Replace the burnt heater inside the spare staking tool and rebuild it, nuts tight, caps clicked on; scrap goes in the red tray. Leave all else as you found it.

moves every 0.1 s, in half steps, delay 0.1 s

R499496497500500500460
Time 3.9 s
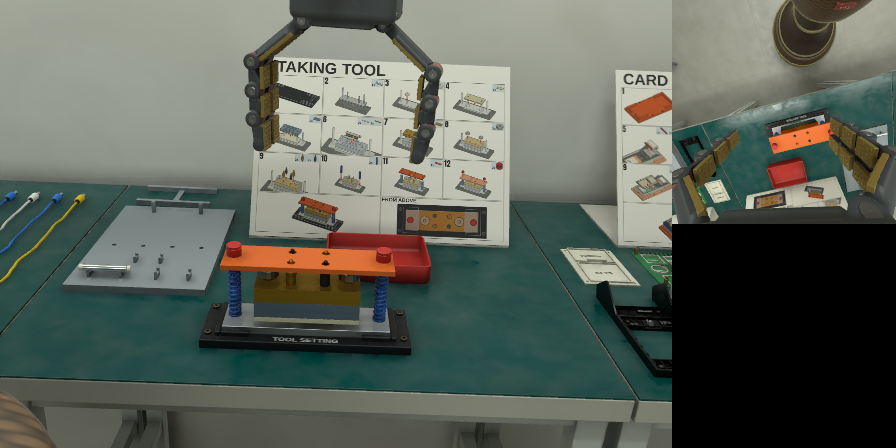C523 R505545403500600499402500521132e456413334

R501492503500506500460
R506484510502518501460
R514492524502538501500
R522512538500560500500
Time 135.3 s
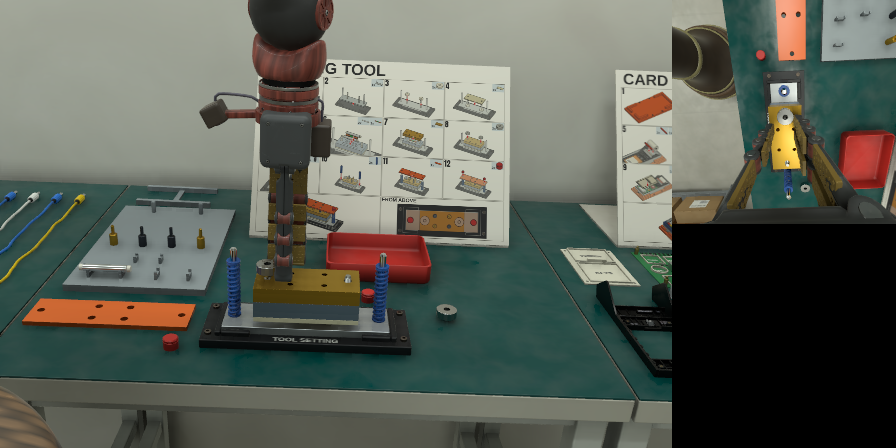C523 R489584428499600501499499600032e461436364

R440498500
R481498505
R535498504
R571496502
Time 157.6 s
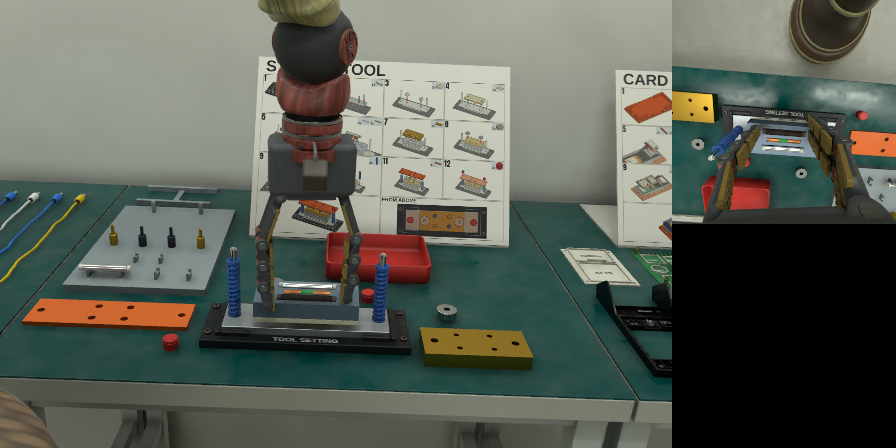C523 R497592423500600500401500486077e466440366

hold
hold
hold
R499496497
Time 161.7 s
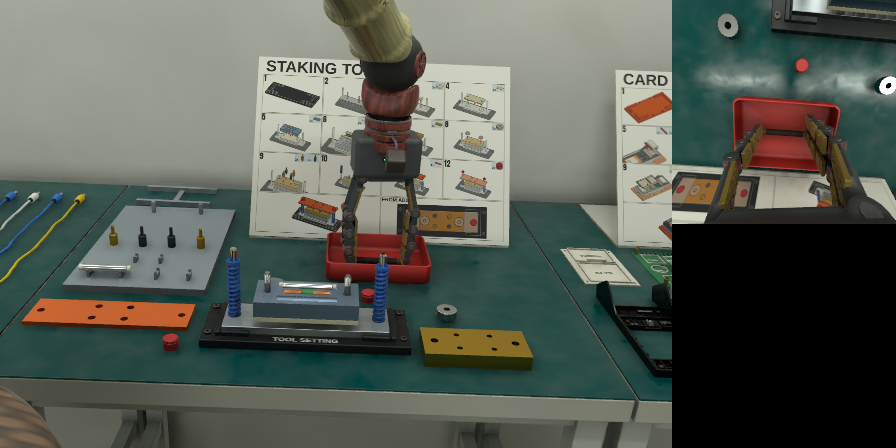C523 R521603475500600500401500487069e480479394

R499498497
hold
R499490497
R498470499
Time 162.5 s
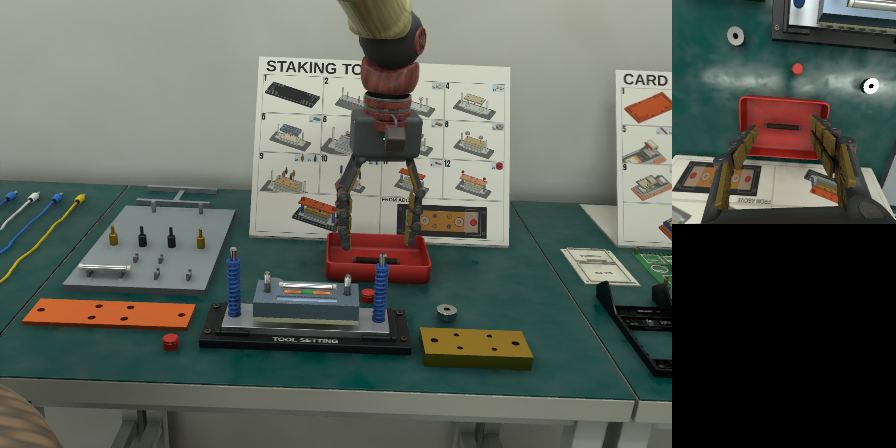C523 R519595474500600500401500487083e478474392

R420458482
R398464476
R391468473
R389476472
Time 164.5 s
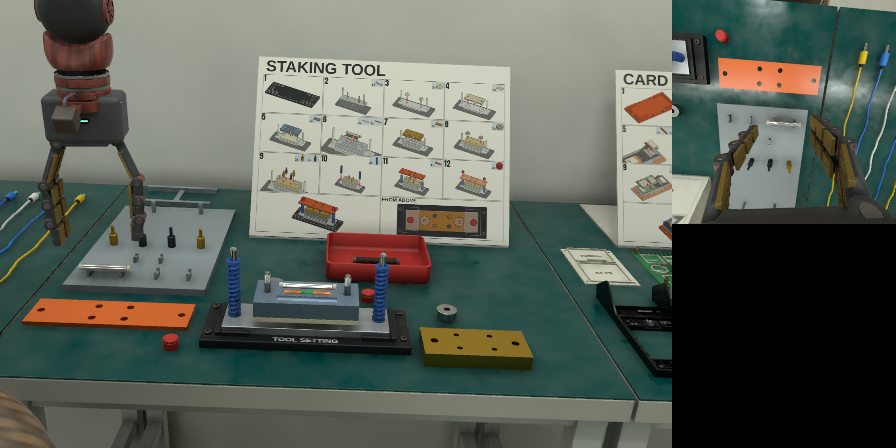C523 R427589454500600500401500487083e429444380

hold
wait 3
R504496498
hold
hold
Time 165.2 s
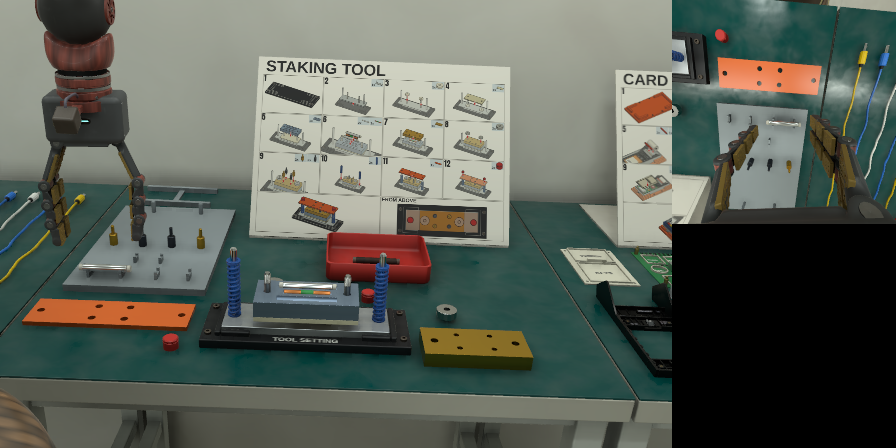C523 R427589454500600500401500486083e430444380

hold
R501510498
R501524498
R501538498
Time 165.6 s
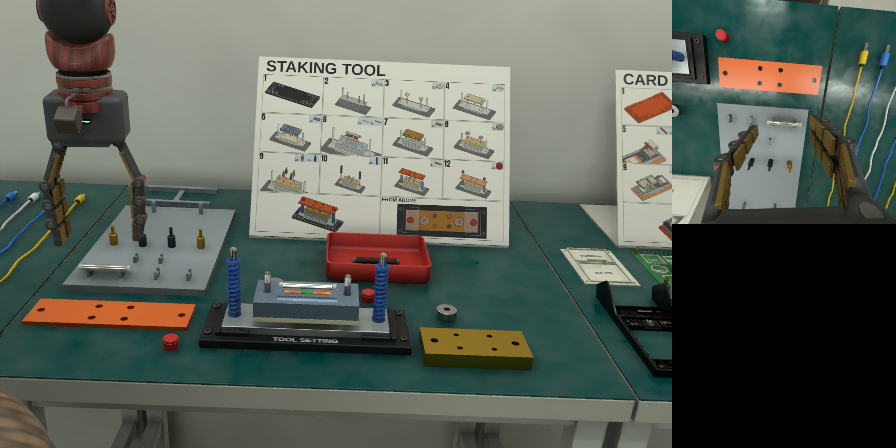C523 R427590454500600500401500487083e430445380

R501540498
R501534498
R502522497
R501508498
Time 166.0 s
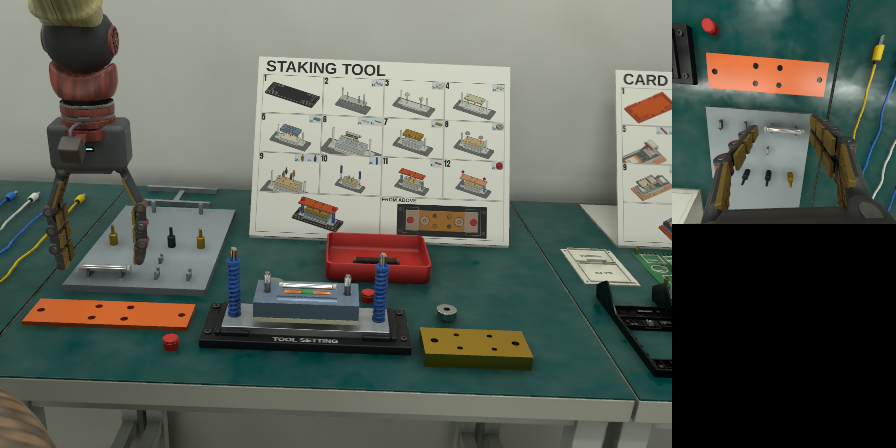C523 R427599454500600499401500487083e429450384

hold
R501498498
hold
R502498497500500500482
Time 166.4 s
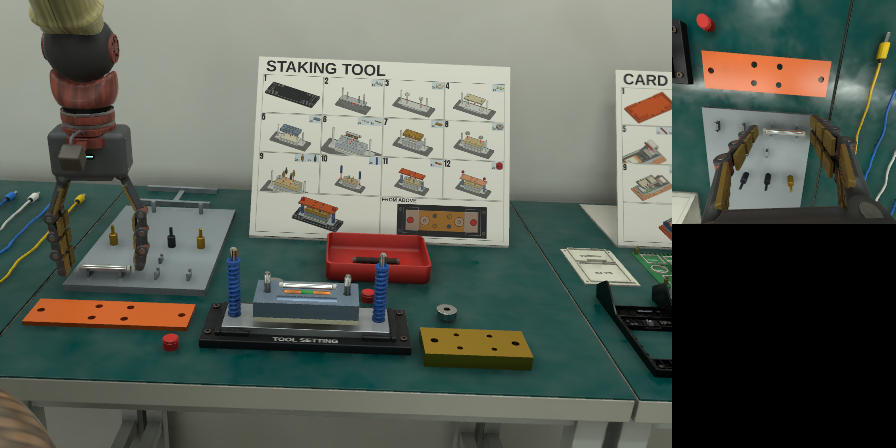C523 R427600454500600500401500486083e429451385

hold
hold
hold
R501496498
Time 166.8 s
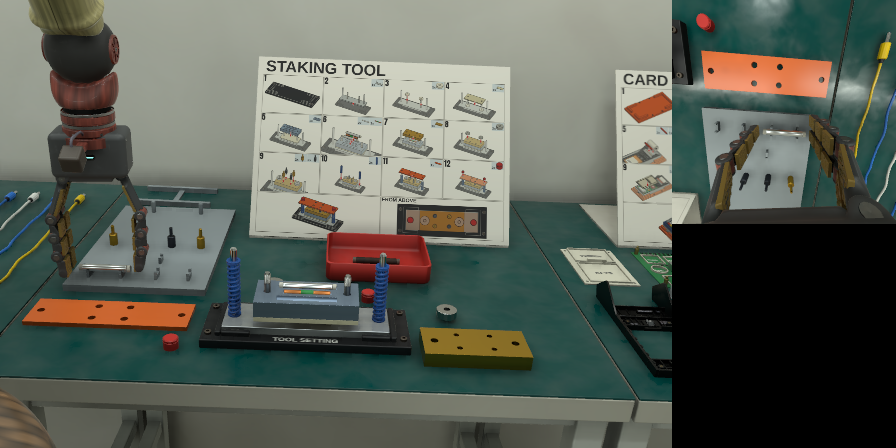C523 R427600454500600500401500486077e429451385

hold
hold
hold
R501494498
R501482498
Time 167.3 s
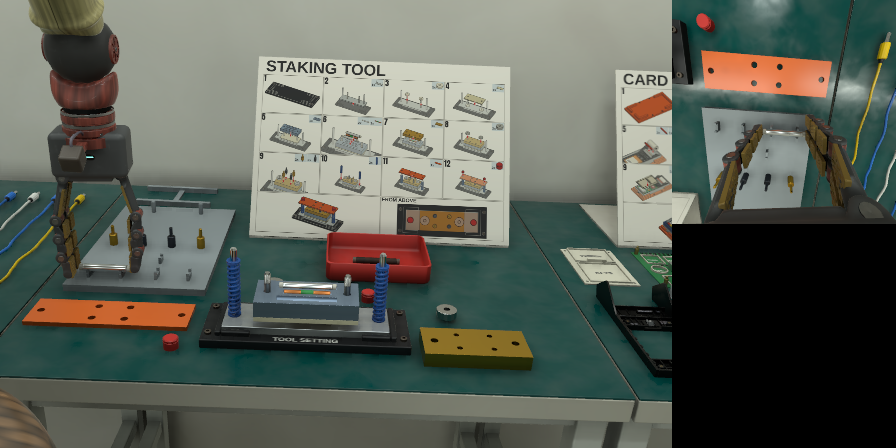C523 R427600454500600500401500486069e429451385

R502468497
R507452495
R517442491
R540438484
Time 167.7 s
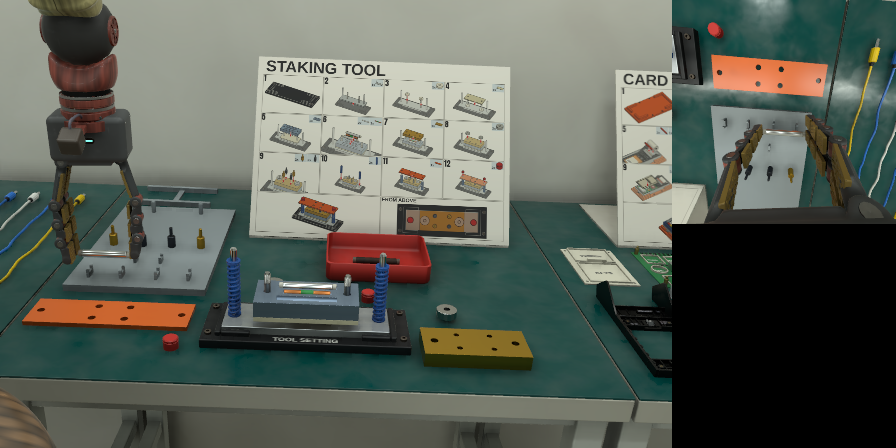C523 R428593453500600500401500486069e430447382

R563438472
R584442463
R594448457
R598454455
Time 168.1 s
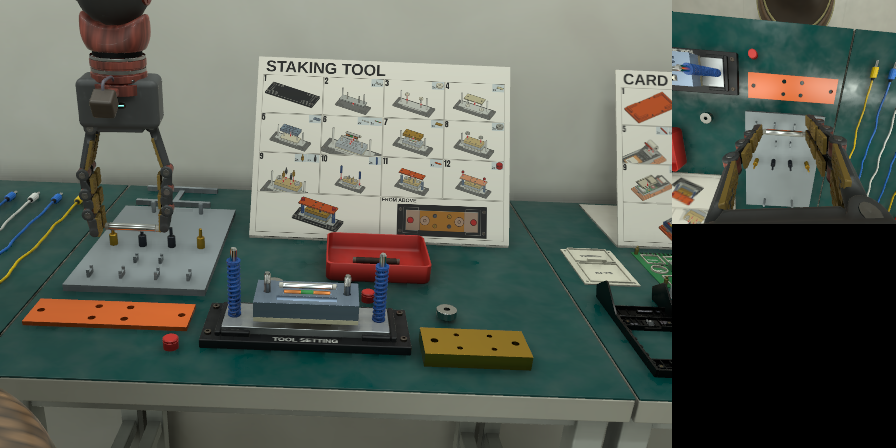C523 R442581447499600500401499486069e436438374

R600458456
R602464455
R603470454
R605476455
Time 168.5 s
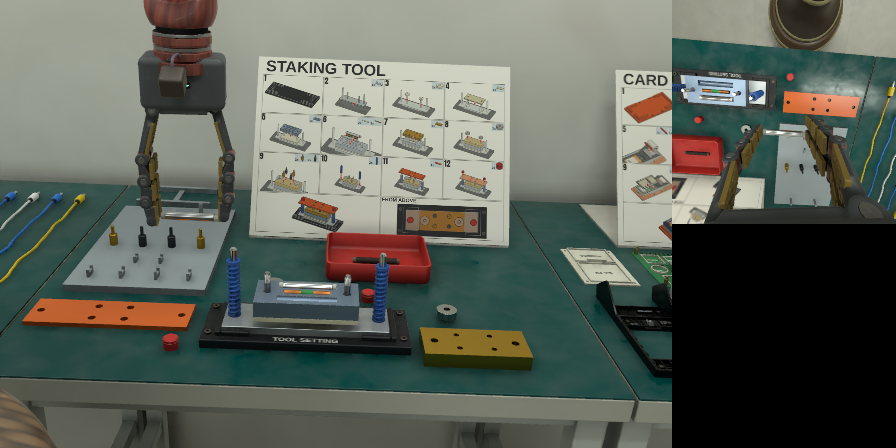C523 R463573438499600500401499486069e446431365

R606484453
R606496453
R603508454
R588526461
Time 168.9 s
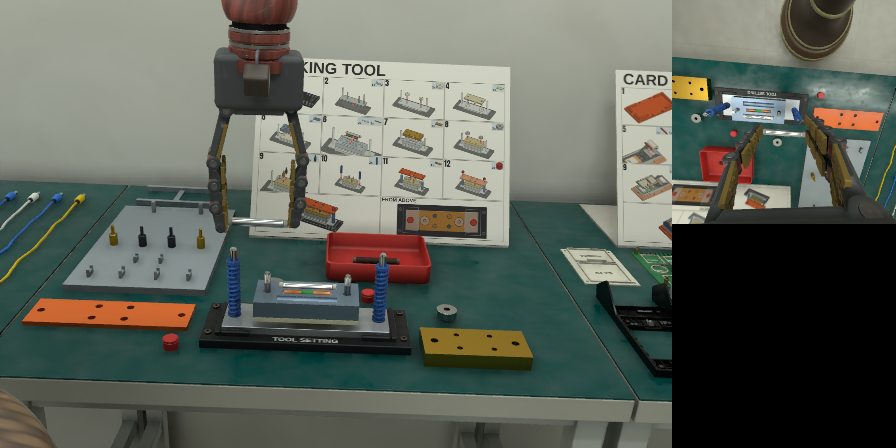C523 R485571428499600500401499486069e455429359

R566542469
R539546481
R516538493
R502522497
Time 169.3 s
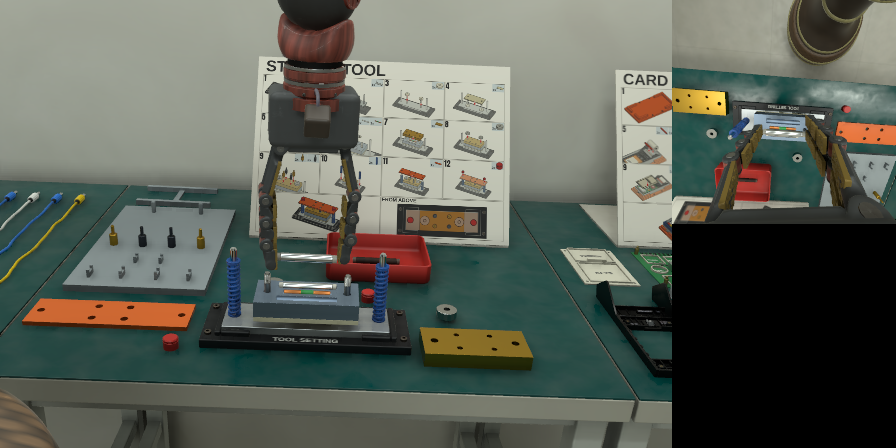C523 R497579423499600500401499487069e463433360

R499506497
hold
hold
hold
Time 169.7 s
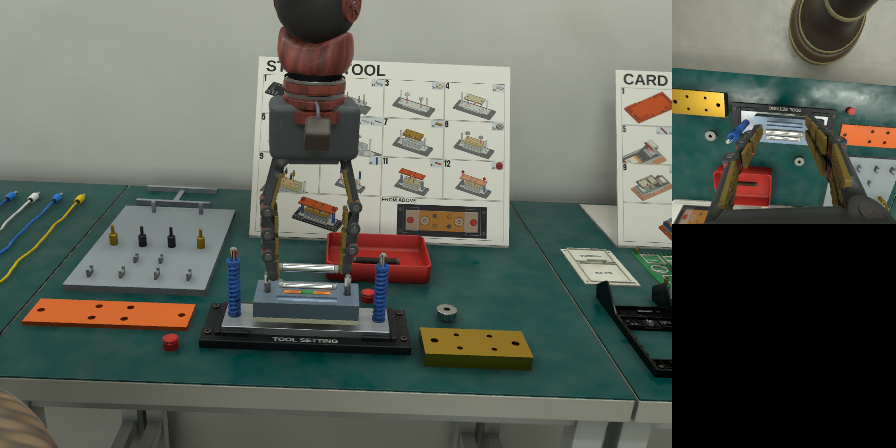C523 R497581423500600500401500486069e464434361

hold
R498498499
R496498500
hold
hold
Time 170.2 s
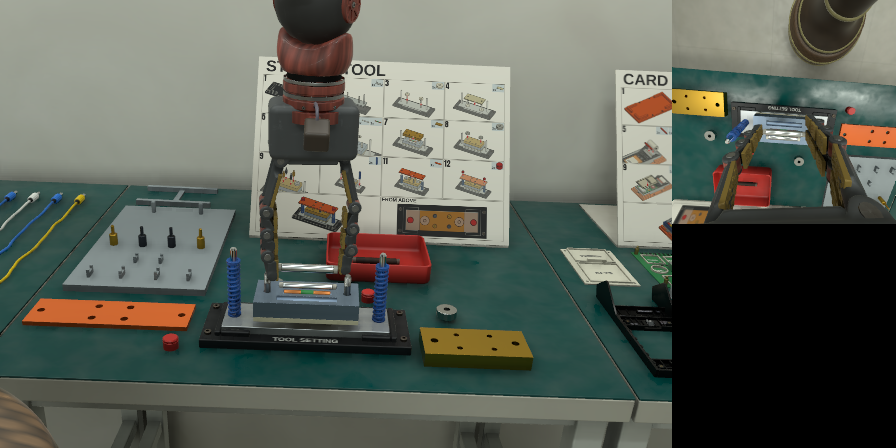C523 R497582423500600500401500487069e464434361

hold
R500514496
R500532496
R499538497
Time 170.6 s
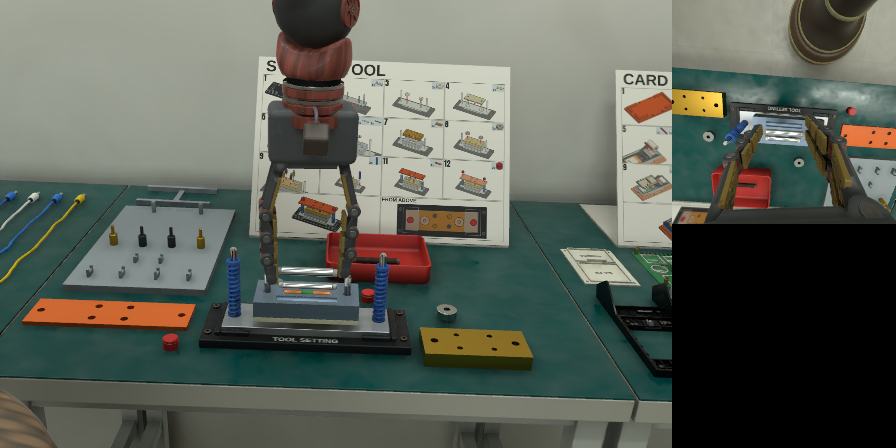C523 R497584423500600499401500487069e464435362

R500532500
R499522497
R498516496
hold
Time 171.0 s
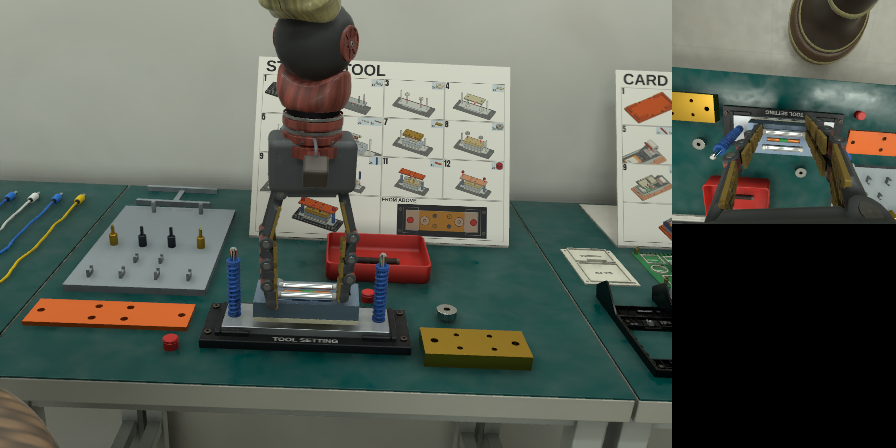C523 R497591423500600500401500486069e466439365

R499500497
hold
hold
R499498497500500500510
R499498497500500500509
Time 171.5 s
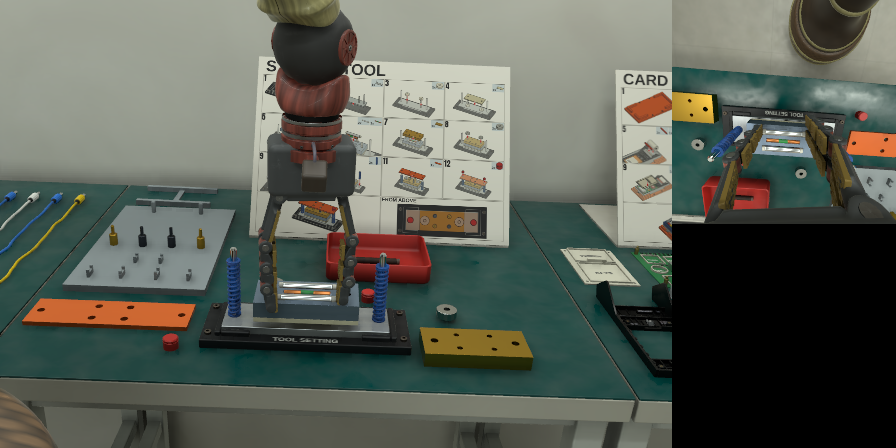C523 R497592423500600500401500486069e466440365

hold
hold
hold
hold
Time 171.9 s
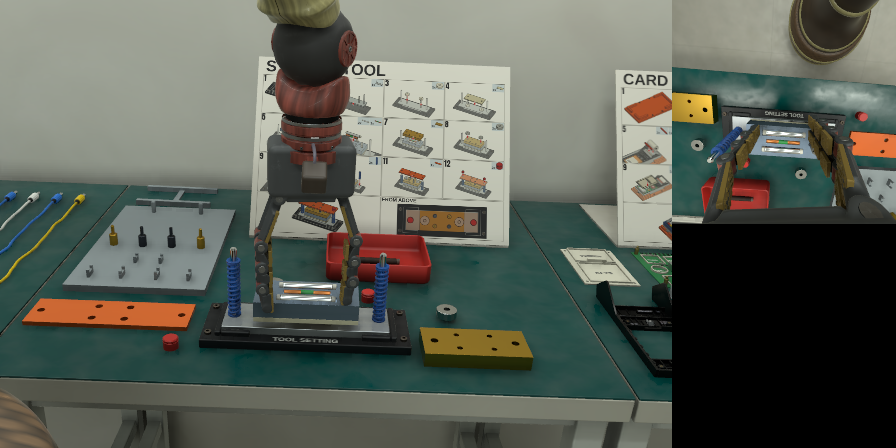C523 R497592423500600500401500486078e466440365

R498488499
R498472499
R498460499
R499458497
R499468497
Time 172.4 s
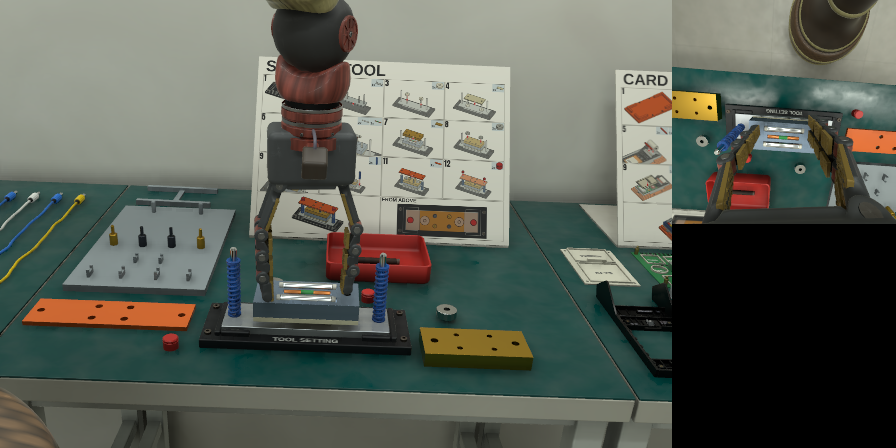C523 R497587423500600500401500486078e465437363

R501482498
hold
R500498500
hold
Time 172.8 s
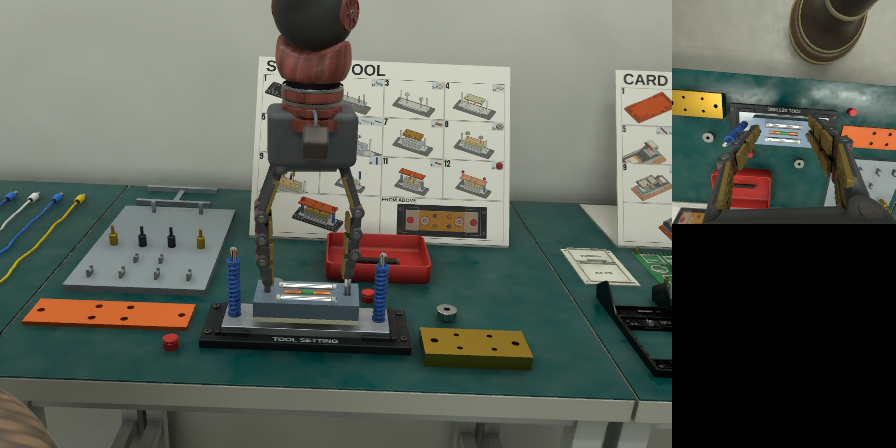C523 R497583423500600500401500486078e464435362

R499484497500502500500
R504462498500504500500
R517444498500516500500
R534438497500536500500
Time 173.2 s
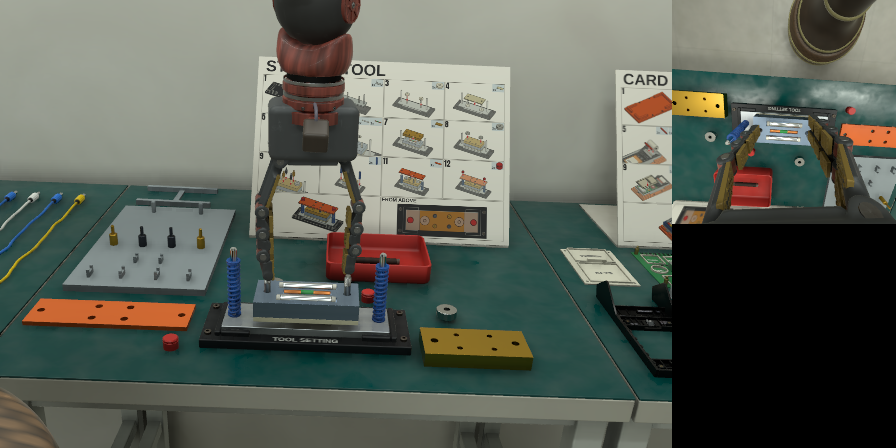C523 R497580423500600500401500488078e464433360

R556448495500556500500
R576462496500574500500
R586482495499582502500
R590496497499586502500
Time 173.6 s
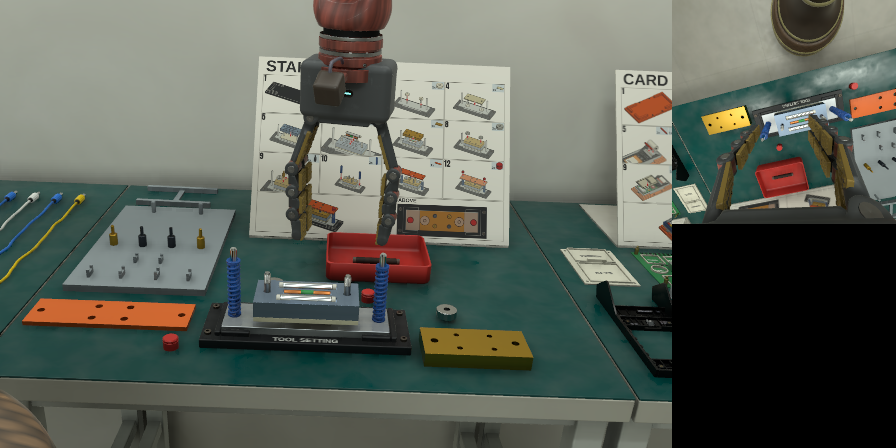C523 R509570422500600500404500527078e467430356

R588510496500586500500
R586520495501586498500
R583532493501584498500
R580548493501582498500
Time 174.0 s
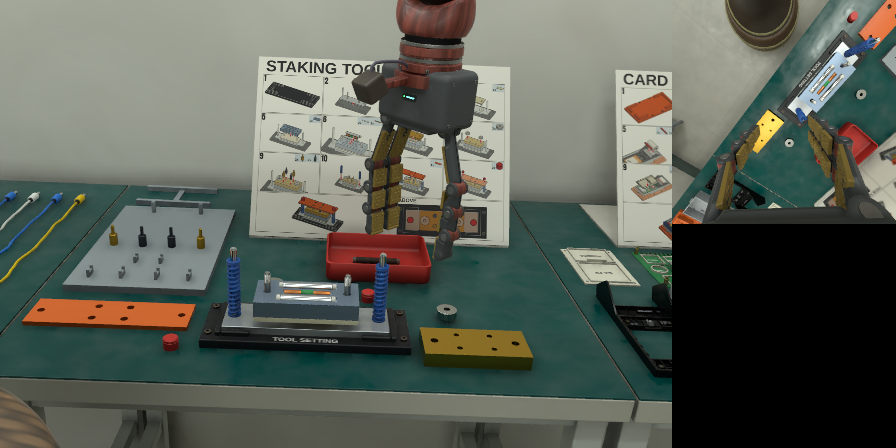C523 R528572422499600500439499579078e478436358

R572562496498572499500
R558572496498558499500
R539570497501540498500
R518560497502522497500
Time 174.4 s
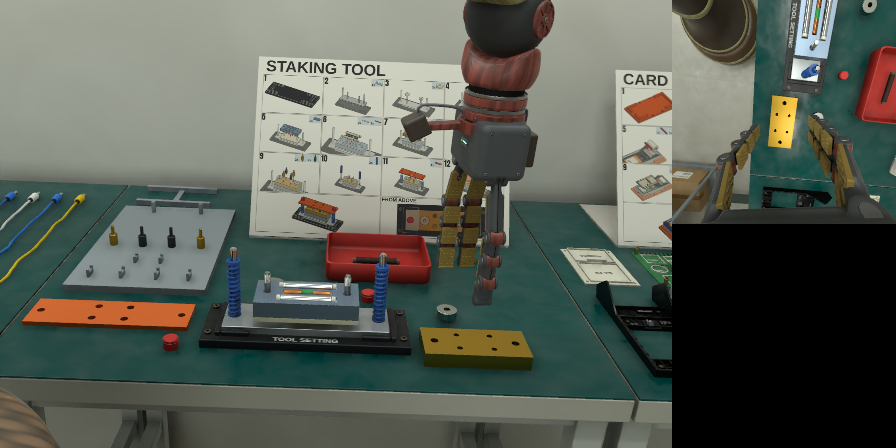C523 R544585421498600500488500599078e490448362

R505540499502510497500
R497524498
R498510499
hold
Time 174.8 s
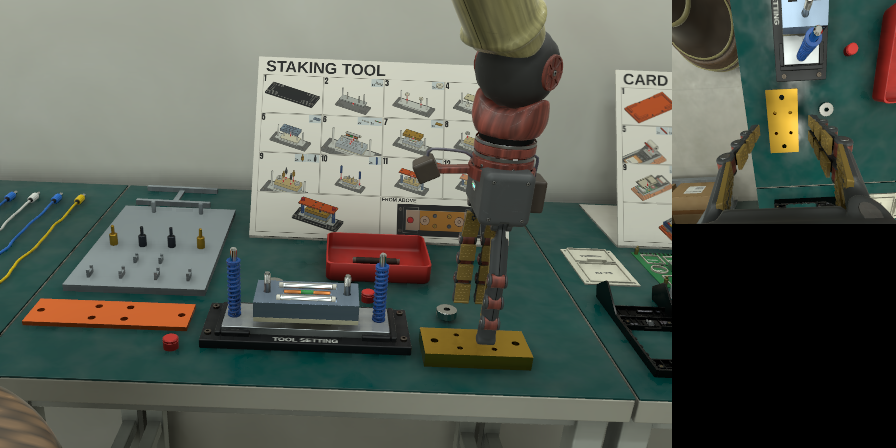C523 R547595421499600500500500600078e493454365

hold
hold
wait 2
R497496498
R495496497
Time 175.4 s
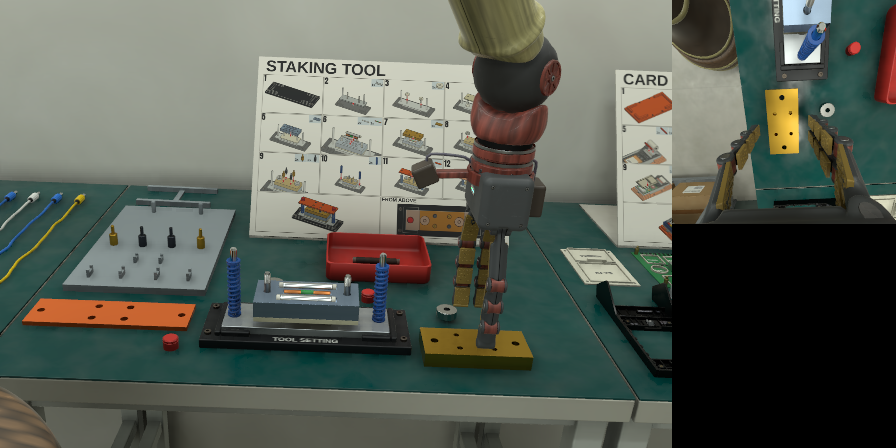C523 R547596421499600501499499600078e494455365

hold
hold
hold
R499514497
R499530497
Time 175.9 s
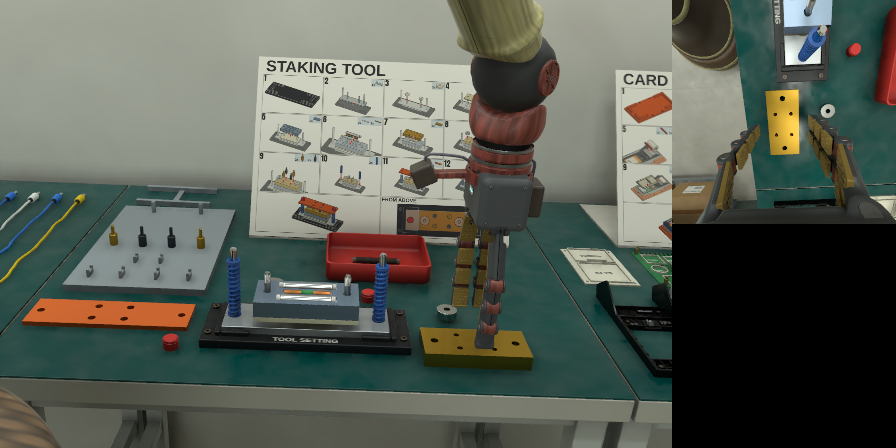C523 R547596421499600501499499600078e493454365

R498538496
R500530500
R497516498
R497502498
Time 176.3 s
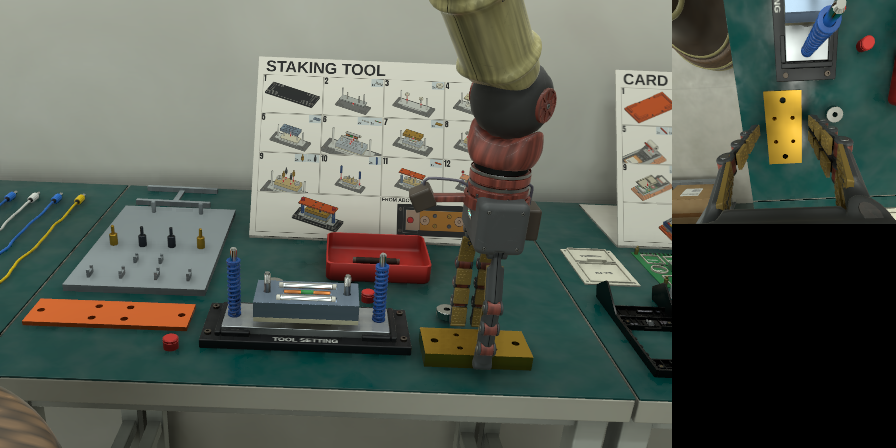C523 R547603420499600500499500600078e495459367

hold
hold
R498496499500500500466
hold
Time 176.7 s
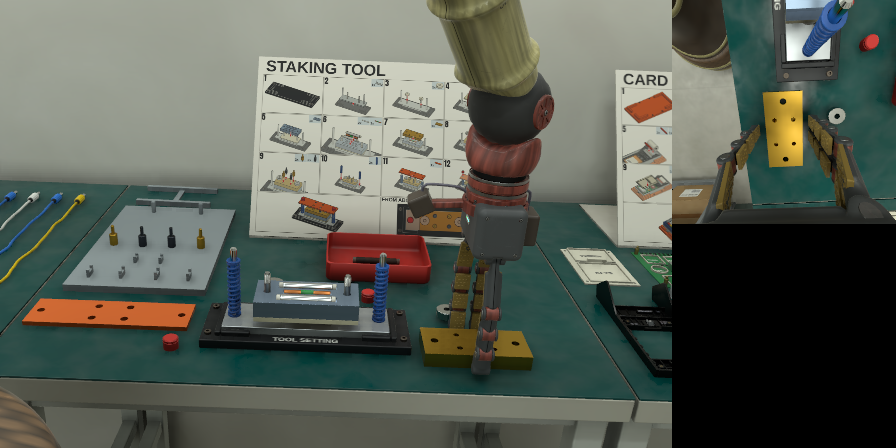C523 R547604420499600501499499600078e495460367

hold
hold
hold
hold
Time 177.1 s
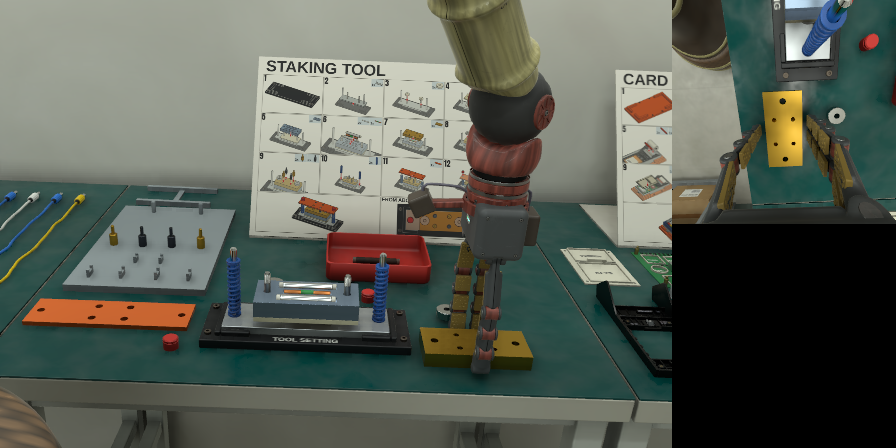C523 R547604420499600500499500600069e496460367

hold
hold
hold
hold
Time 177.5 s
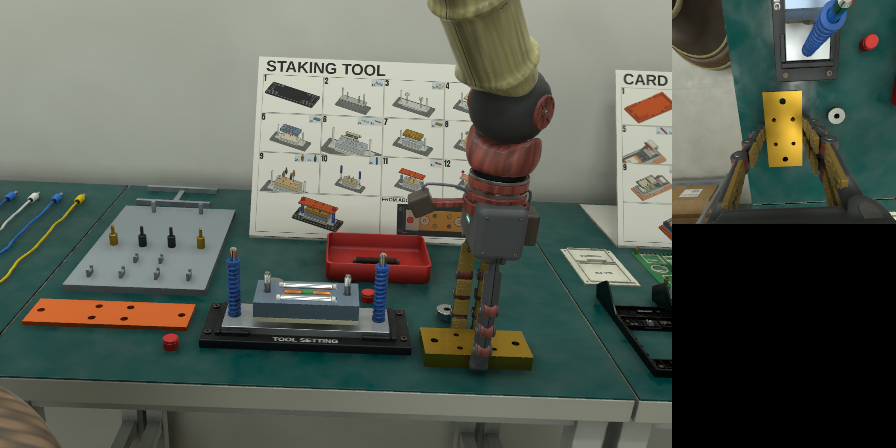C523 R547604420499600500499500600055e496460367

hold
R499484497
R499468497
R498440499
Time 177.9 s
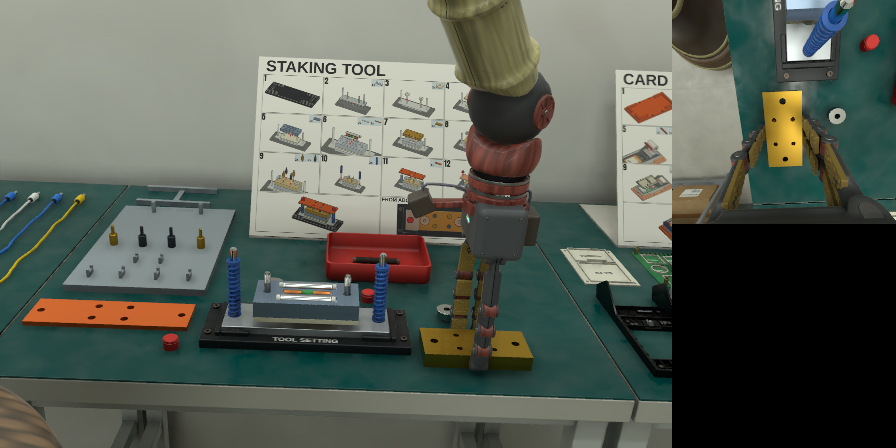C523 R546604420499600500499500600055e495459367

R495414501
R485390503
R475382504
R462384506
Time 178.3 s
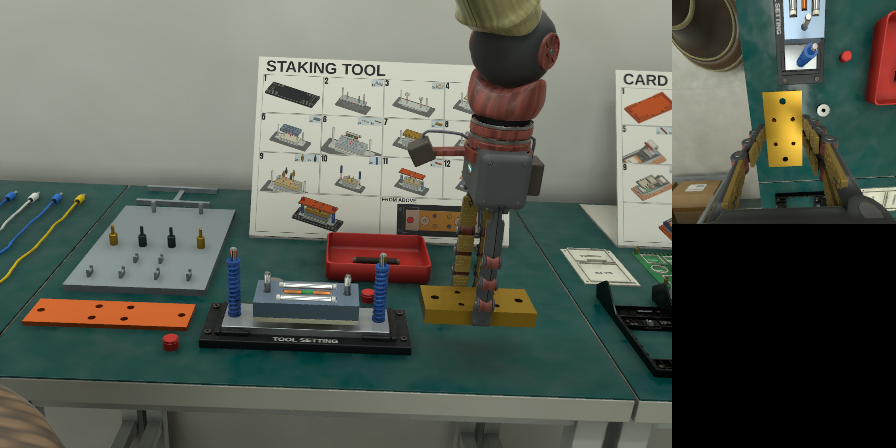C523 R545586421500600501499499600055e491450363

R448396507
R433406512
R420416514
R409432514
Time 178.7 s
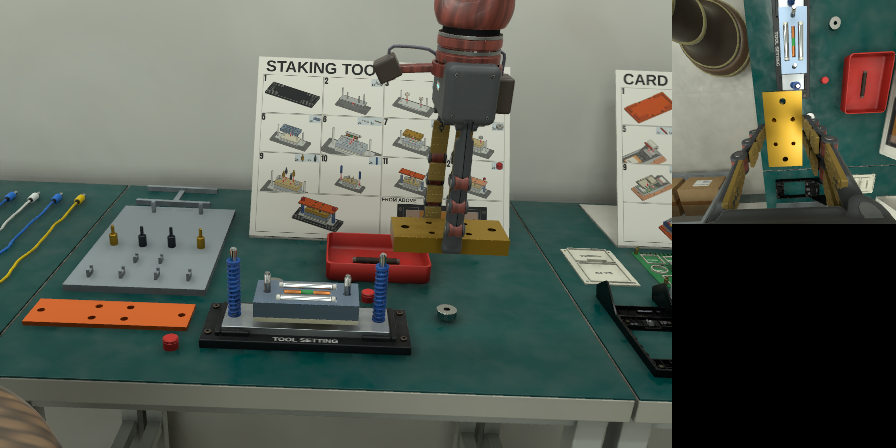C523 R533567422500600501499499600055e480436357

R400450516
R393476517
R393500517
R404530514
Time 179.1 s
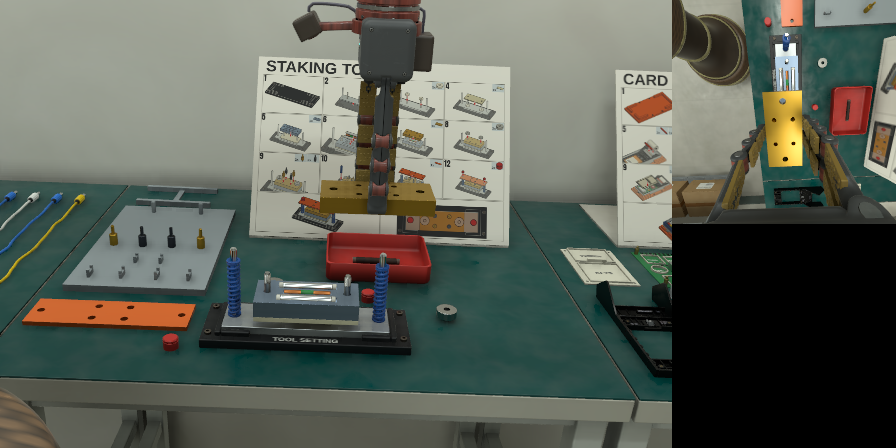C523 R512560426500600500499500600055e468428354

R420554511
R445570507
R467572504
R484558500
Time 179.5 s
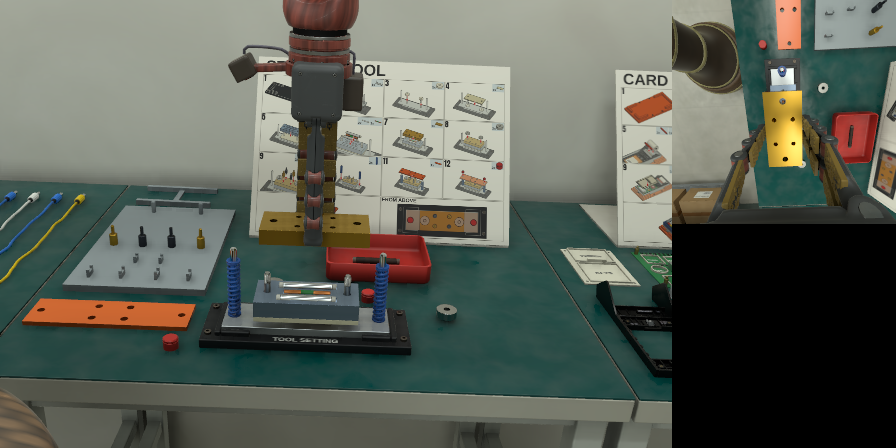C523 R498574429500600500499500600055e462431359

R494538499
R499514497
hold
hold
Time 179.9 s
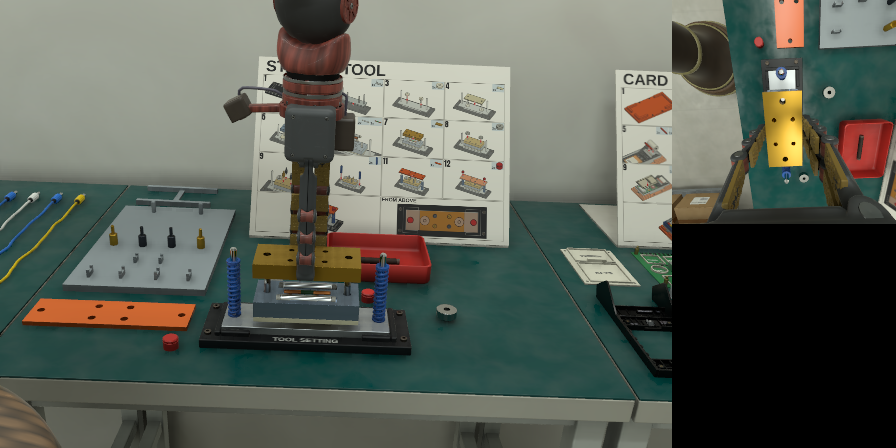C523 R497582429499600500499500600055e464436364

hold
hold
R498492499
hold
R499492497
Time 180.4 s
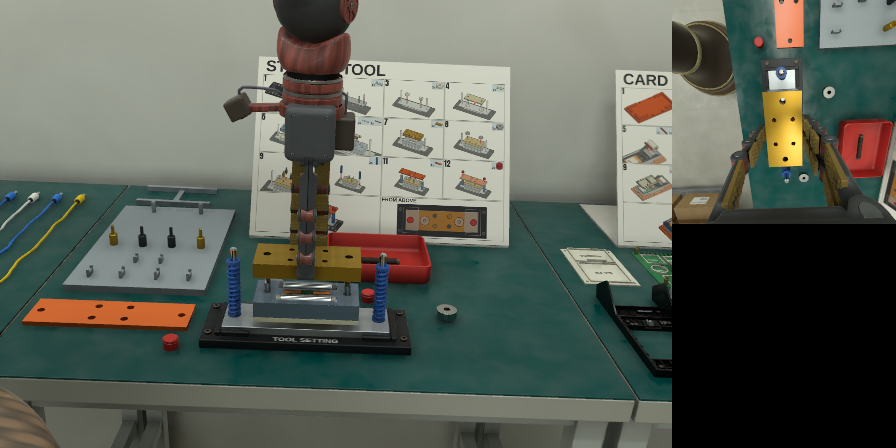C523 R496582429499600500499500600055e464436364

hold
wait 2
R498504499
R498516499
R498518499
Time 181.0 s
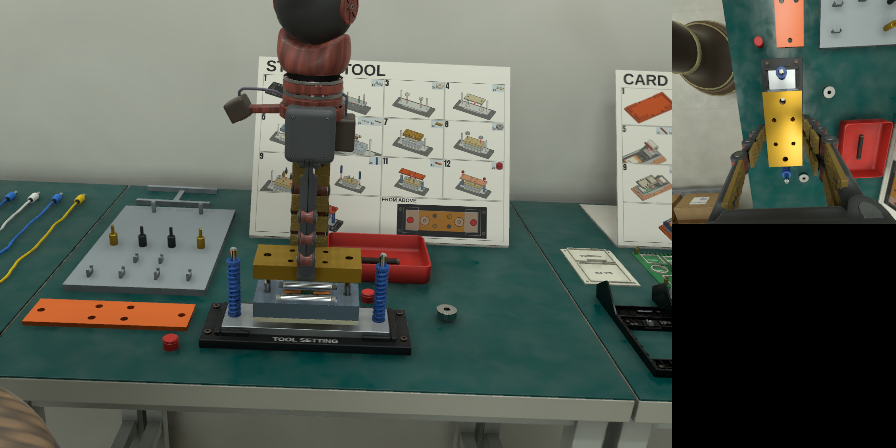C523 R497583429500600500499499600055e464437364

R500510500
R499504497
R498504496
R498510496
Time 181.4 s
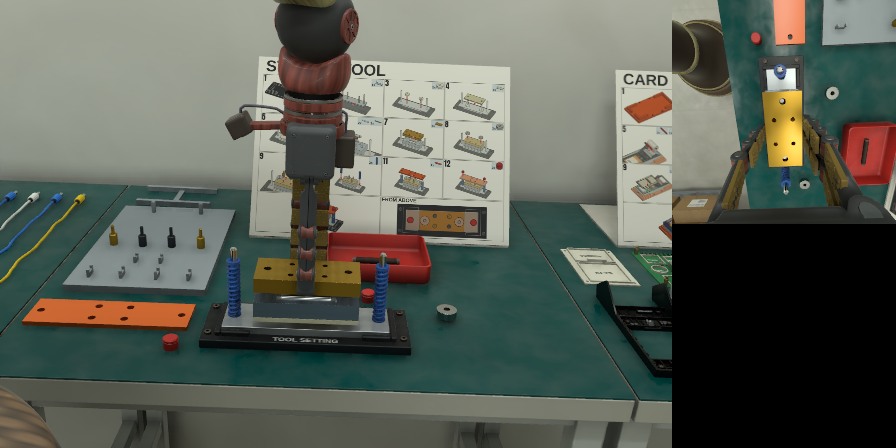C523 R497587429499600500499500600055e466439366

R498514496
R498512496
hold
hold
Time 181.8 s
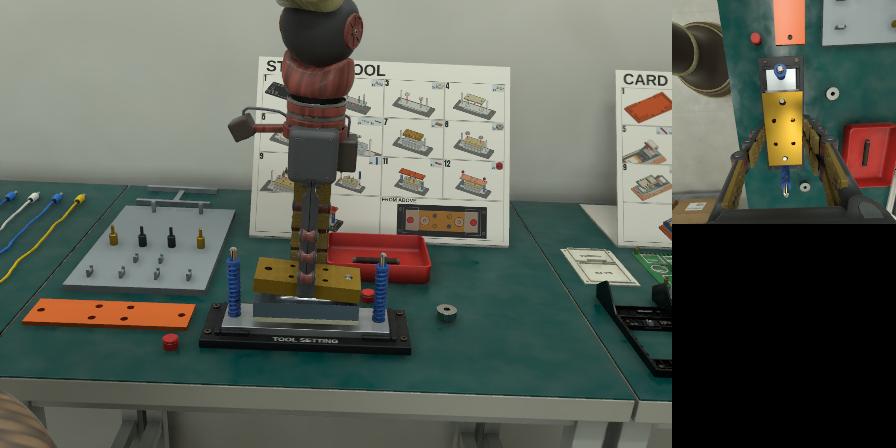C523 R497588429497600501499499600055e466440367

R498496496
R498486496
R496484495500500496500
hold
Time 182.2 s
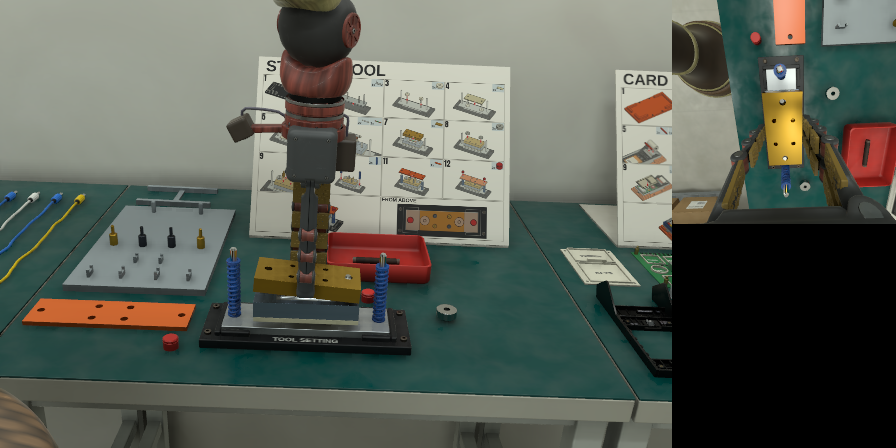C523 R497588429499600500499500600055e466440367

R498488496
R499492497
R499496497
R498498499
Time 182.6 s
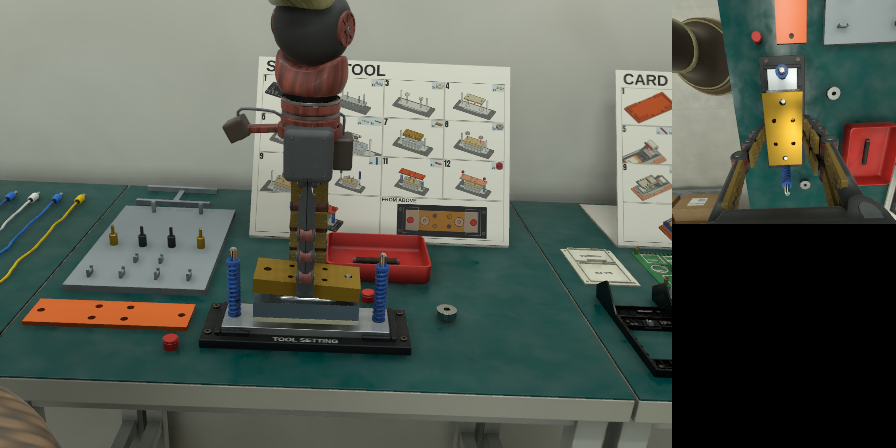C523 R496588429500600501499499600055e465439366

R498500499
R498504499
R497504498
R498498496
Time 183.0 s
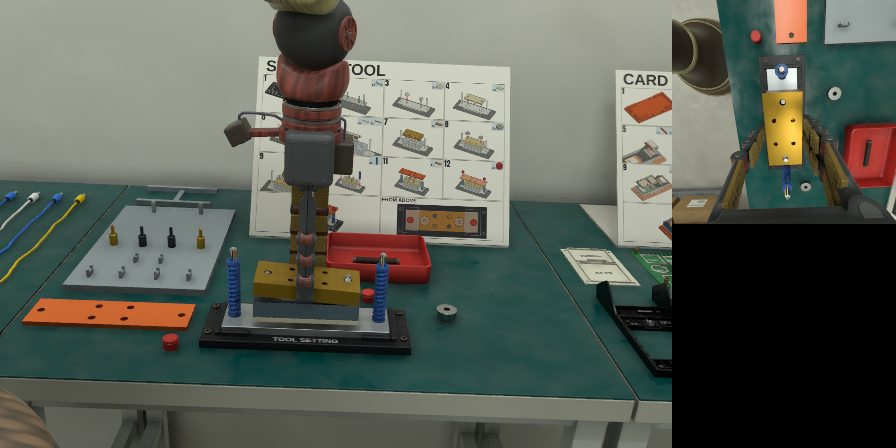C523 R497589429500600500499500600055e465440367

R498498496
hold
hold
R499490497
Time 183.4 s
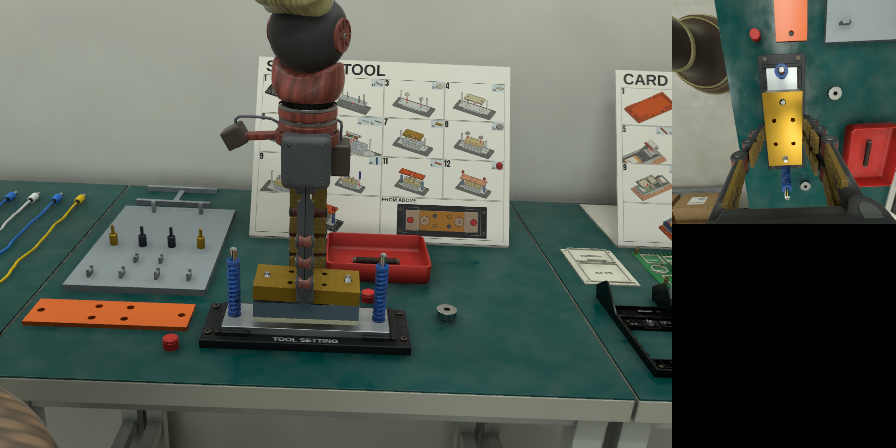C523 R496590429501600501499499600055e465440367

R499484497
hold
hold
R499490497
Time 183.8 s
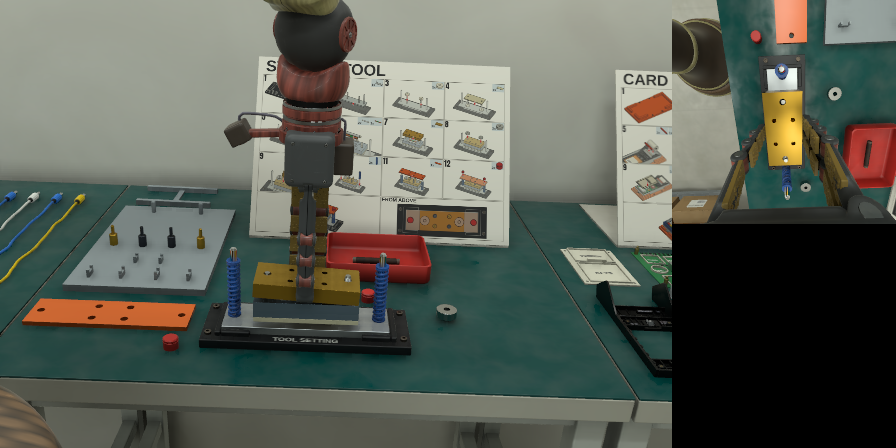C523 R496589429499600500499500600055e466440367

R499492497
R499494497
R499496497
R499498497
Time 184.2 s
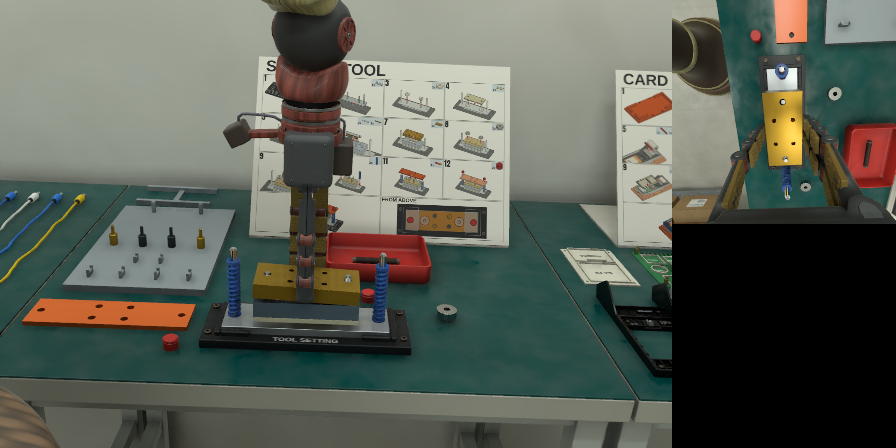C523 R496589429500600500499500600055e466440367

R499498497
hold
hold
R499490497
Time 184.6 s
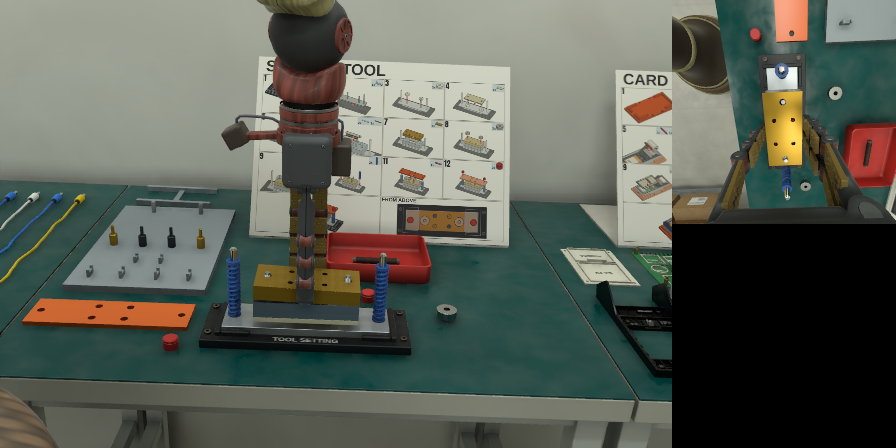C523 R496590429501600501499499600055e465440367

R499484497
R500484500
hold
R499490502
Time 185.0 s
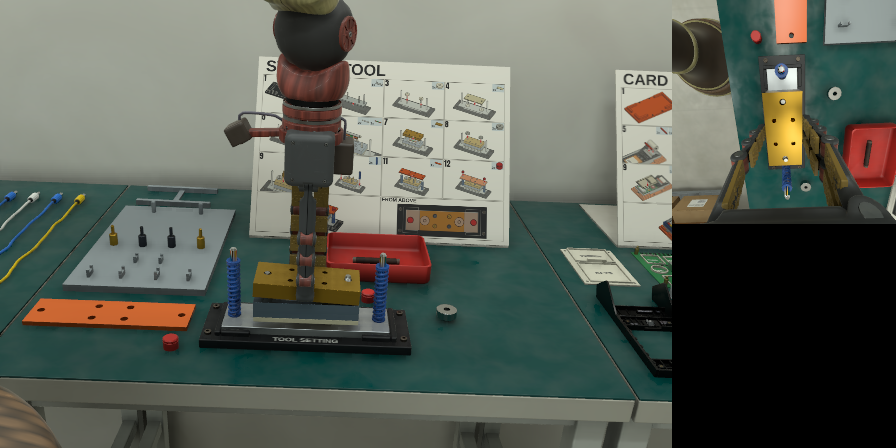C523 R497589429499600500499500600055e466440367

R499494502
R500496500
R498496499
R498496499
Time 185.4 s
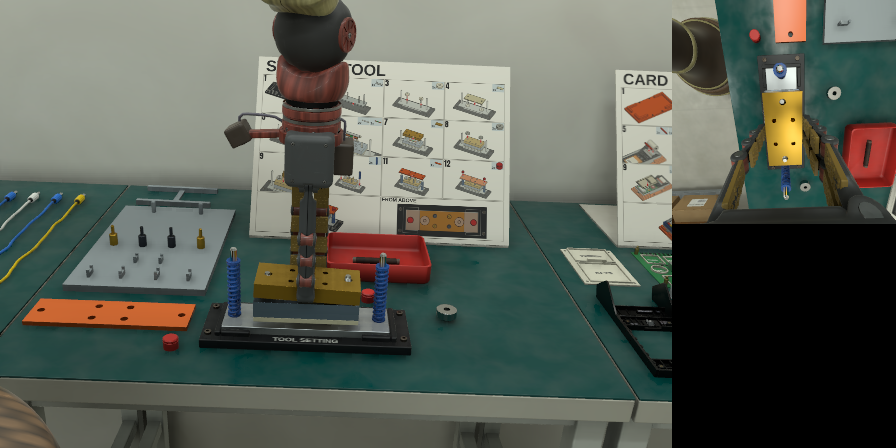C523 R497589429500600500499500600055e466440367

R498498499
hold
hold
R499492497500500500500
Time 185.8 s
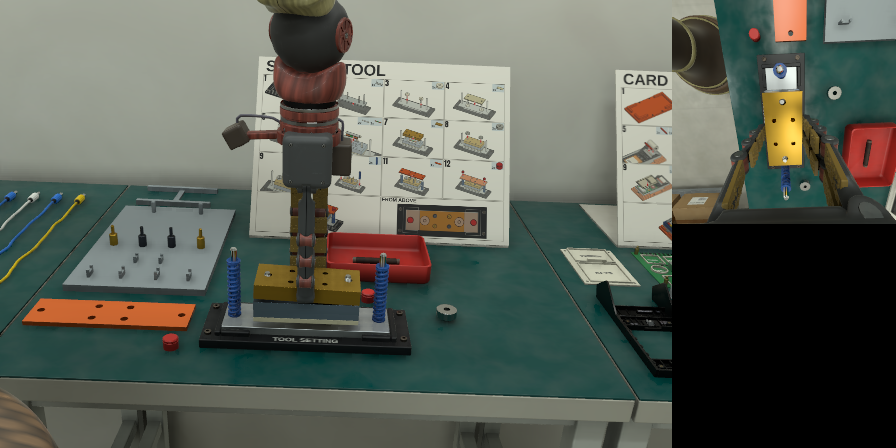C523 R497590429501600500499500600055e465440368

R498488496501500498500
R498486496502500497500
R498484496502500492500
R499488497
